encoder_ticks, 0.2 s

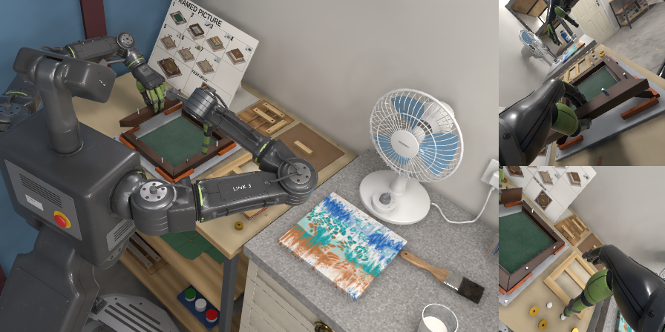R joints 92 47 -74 132 66 -98 81, 412 -137 201, 0 0 -100, 100 0 0, 96, tips 15 -12 123, 21 106 124, 4 106 125, -13 107 122, -28 104 102. L joints 80 39 -87 54 141 -83 -94, 535 189 81, -7 -30 -95, 20 93 -31, 22, tips 15 -27 125, 23 -64 125, 6 -64 125, -10 -43 56, -22 -42 51. Torso joints 378. Base. Camera -531 -720 1191, 64 32 -70, 52 -85 8
3098,2578,1211,3552,2799,932,2964,96,15,-12,123,21,106,124,4,106,125,-13,107,122,-28,104,102,2962,2488,1056,2665,3657,1101,981,22,15,-27,125,23,-64,125,6,-64,125,-10,-43,56,-22,-42,51,378,0,0,2048

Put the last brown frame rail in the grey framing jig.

3097,2578,1211,3553,2799,932,2965,96,15,-12,123,21,106,124,4,106,125,-13,107,122,-28,104,102,2944,2477,1060,2647,3650,1097,960,7,16,-48,119,22,-55,122,5,-54,122,-10,-43,56,-22,-42,51,378,0,0,2048
